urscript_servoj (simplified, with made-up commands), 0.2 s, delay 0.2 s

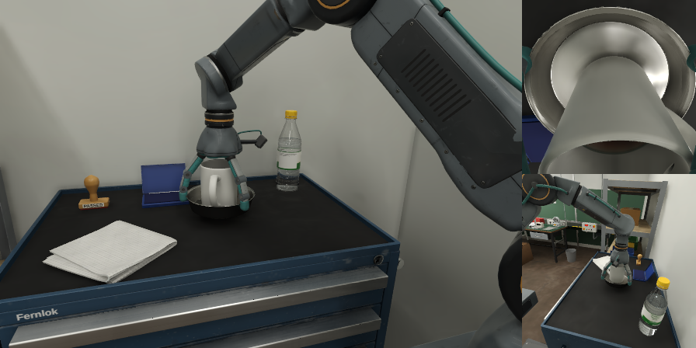R joints 63 39 79 -20 73 -139, 316 -508 55, 0 0 -100, 56 83 0, 140, tips 0 -78 147, 69 38 146, -68 37 146. Torso joints 538. Camera 440 169 316, -29 -91 -30, -96 30 3
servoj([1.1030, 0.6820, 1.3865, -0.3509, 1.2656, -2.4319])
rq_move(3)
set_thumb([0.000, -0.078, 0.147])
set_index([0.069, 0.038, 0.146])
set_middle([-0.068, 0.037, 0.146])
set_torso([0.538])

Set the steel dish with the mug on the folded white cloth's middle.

servoj([1.1029, 0.6629, 1.3503, -0.3726, 1.3346, -2.4560])
rq_move(30)
set_thumb([0.000, -0.049, 0.151])
set_index([0.022, 0.011, 0.147])
set_middle([-0.020, 0.016, 0.147])
